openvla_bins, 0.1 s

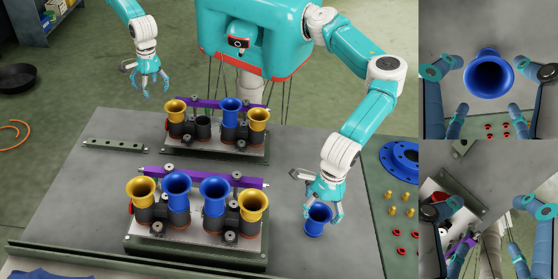R -199 -176 1242, 0 73 68, 14 -68 72, 81, tips 0 -47 123, 47 0 123, 0 47 123, -47 0 123. L 296 180 975, 0 72 70, -49 -61 63, 83, tips 0 48 124, 48 0 123, 0 -48 123, -48 0 123. Base. Camera 916, 0 -72 -69

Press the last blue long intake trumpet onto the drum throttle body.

118 127 140 128 128 128 164 128 128 128 128 128 128 128 128 128 128 128 128 128 128 128 128 128 128 167 128 128 128 128 128 128 128 128 128 128 128 128 128 128 128
